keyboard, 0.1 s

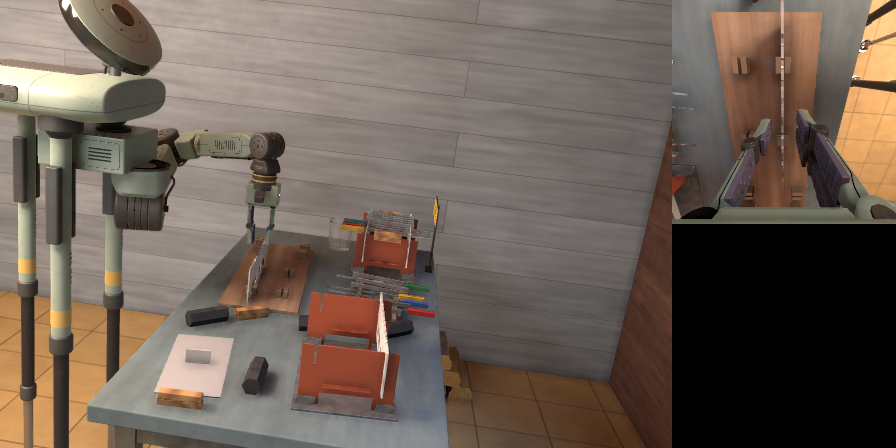R -146 521 1709, 0 100 0, -100 0 5, 31. Base. Camera 659, 3 26 96, 99 -11 0

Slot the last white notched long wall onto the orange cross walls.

> d1 f4
